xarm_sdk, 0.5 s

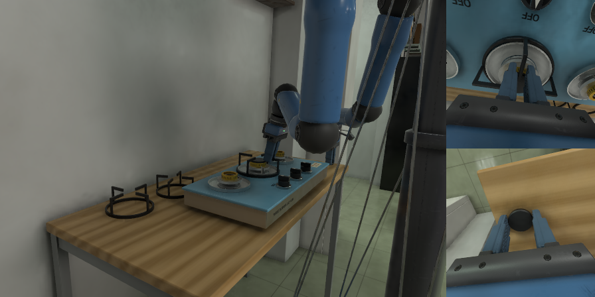R 398 -520 18, 0 0 -100, -20 98 0, 40. L 361 18 131, 21 5 -98, -20 98 0, 17. Base. Camera -281 885 394, 69 -69 -22, -70 -71 2
right.set_servo_cartesian([397.6, -520.0, 17.6, 180.0, 0.0, -168.2])
right.set_gripper_position(358)
left.set_servo_cartesian([360.5, 18.1, 130.5, 179.9, 12.5, -168.2])
left.set_gripper_position(149)
base.move(0.0, 0.0, 0.0)

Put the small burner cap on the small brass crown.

right.set_servo_cartesian([400.7, -506.3, 36.5, 180.0, 0.0, -168.2])
right.set_gripper_position(274)
left.set_servo_cartesian([364.3, 22.0, 150.7, 179.9, 12.3, -167.7])
left.set_gripper_position(195)
